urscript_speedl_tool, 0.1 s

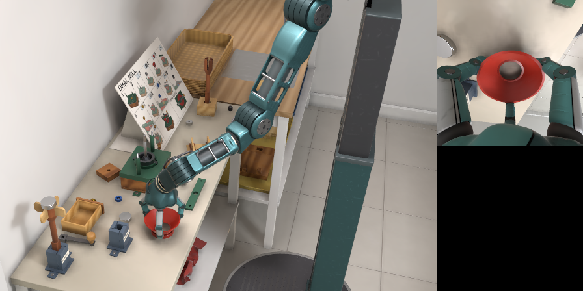R -125 1195 1255, 0 100 -1, 85 0 -53, 81, tips 0 -54 152, 39 23 152, -41 23 152. Base. Camera 1229, 2 58 81, 100 -4 0

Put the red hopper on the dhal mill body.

speedl(in_tool([0.054, -0.071, -0.147, 0.00, 0.01, 0.27]), a=5)
rq_move(141)
set_thumb([0.000, 0.000, 0.000])
set_index([0.000, 0.000, 0.000])
set_middle([0.000, 0.000, 0.000])
set_base([0.000, 0.000, 0.00])
